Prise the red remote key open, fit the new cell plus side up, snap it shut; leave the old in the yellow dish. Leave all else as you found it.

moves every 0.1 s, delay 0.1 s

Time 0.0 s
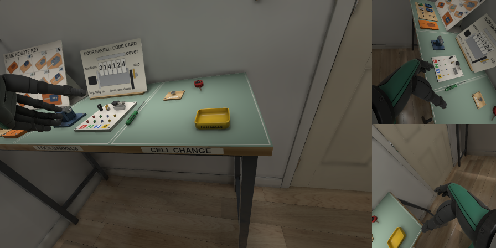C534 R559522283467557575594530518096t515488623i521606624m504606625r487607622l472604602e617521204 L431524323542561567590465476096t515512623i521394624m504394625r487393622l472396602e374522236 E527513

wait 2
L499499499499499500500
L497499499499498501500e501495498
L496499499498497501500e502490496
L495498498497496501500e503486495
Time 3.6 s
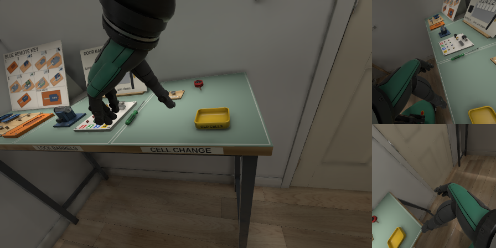C534 R559522283467557575594530518096t515488623i521606624m504606625r487607622l472604602e616521204 L473530313502596529600500491096t515512623i521394624m504394625r487393622l472396602e420475268 E527513

R495503499498498503500
R492507498497496505500
R489510498495494506500e501502497
R485512496494492508500e501502495
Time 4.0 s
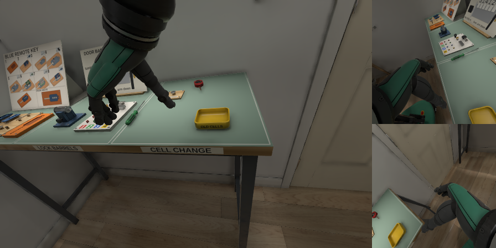C534 R556524283460558571591537521096t515488623i521606624m504606625r487607622l472604602e617522203 L473530313502596529600500491096t515512623i521394624m504394625r487393622l472396602e420475268 E527513

R481513495493491511500e502503494
R477515492491489514500e501506496
R474514491490488517500e503507493
R470511488490487520500e502506492
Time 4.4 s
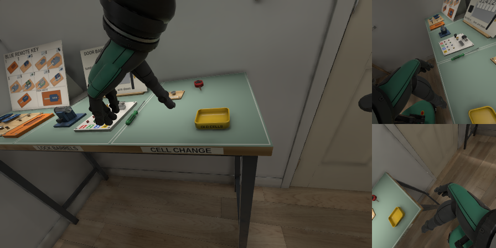C534 R546530279441556557579555527096t515488623i521606624m504606625r487607622l472604602e617524201 L473530313502596529600500491096t515512623i521394624m504394625r487393622l472396602e420475268 E527513

R467508485489487523500e502507492
R465504482488487526500e502507491
R464497481488488529500e502508491
R465490480488489532500e502511491
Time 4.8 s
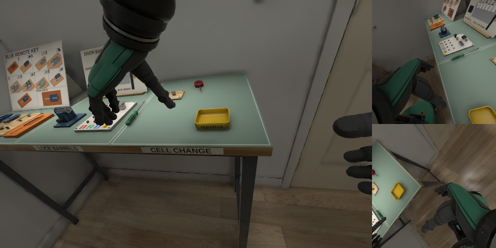C534 R532531272416538538550582527096t515488623i521606624m504606625r487607622l472604602e618527198 L473530313502596529600500491096t515512623i521394624m504394625r487393622l472396602e420475268 E527513

R467480480488490535500e501509490
R470472482488492538500e501509489
R476463486487496540500e502509487
R485456492486499542500e501509487
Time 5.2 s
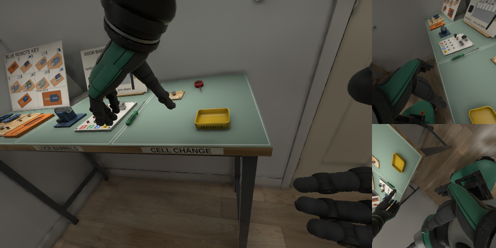C534 R519519265403496526500599514096t515488623i521606624m504606625r487607622l472604602e619531194 L473530313502596529600500491096t515512623i521394624m504394625r487393622l472396602e420475268 E527513

R495450499486502544500e500507486
R506447507485505545500e501508485
R518448516483509545500e500508486
R531452525481512545500e500508485
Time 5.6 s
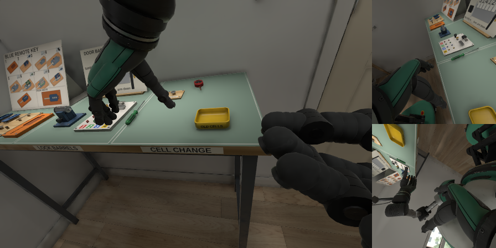C534 R521497267423449539443582496096t515488623i521606624m504606625r487607622l472604602e619533188 L473530313502596529600500491096t515512623i521394624m504394625r487393622l472396602e420475268 E527513

R542460532480515544500e500508484
R552469537478518542500e499505485
R560469538480520540500e499502488
R564468535482522538500e499500493
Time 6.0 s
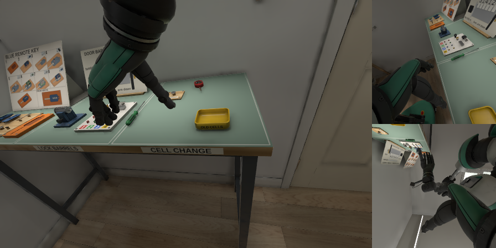C534 R546481285479434572404530500096t515488623i521606624m504606625r487607622l472604602e619535183 L473530313502596529600500491096t515512623i521394624m504394625r487393622l472396602e420475268 E527513

R566473530481523535500
R564486525478522532500
R560499520476520529500e499500497
R554511515474518527500e500501496
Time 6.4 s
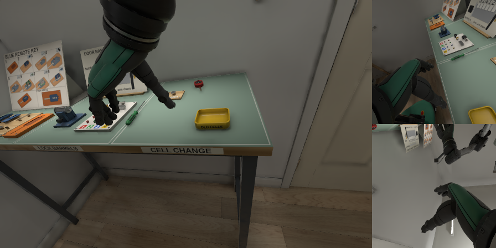C534 R570477294523455587403495523096t515488623i521606624m504606625r487607622l472604602e619534180 L473530313503596529600500491096t515512623i521394624m504394625r487393622l472396602e420475268 E527513

R545523510471514524500e500501496
R536528503471511522500e499498496
R524533496470507519500e499498498
R517538490469506516500e499497497
